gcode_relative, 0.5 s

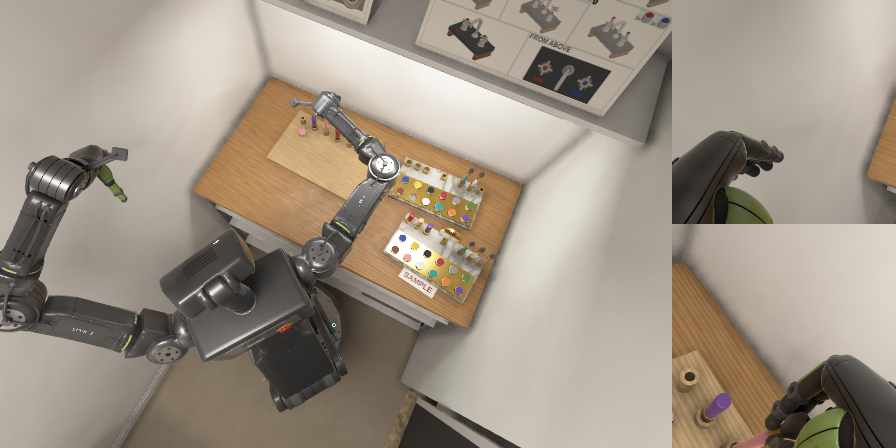R 573 -508 144, 0 0 -100, 82 -57 0, 2, tips 16 37 124, 24 53 126, 6 55 125, -10 40 61, -21 40 55. L 401 128 535, 0 0 -100, -100 0 0, 96, tips 15 12 123, 21 -106 124, 4 -106 125, -13 -107 122, -28 -104 102. Base. Camera -180 -152 1304, 28 -15 -95, -48 -88 0

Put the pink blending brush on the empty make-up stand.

T1 G91 G1 X-55.8 Y-54.8 Z72.1 A0.0 B-0.2 C-3.7 S0.0
T1 M100 (ring) 0.1 1.1 -3.0
T1 M100 (little) -0.8 0.9 -3.6
T2 G91 G1 X-0.3 Y-0.2 Z0.1
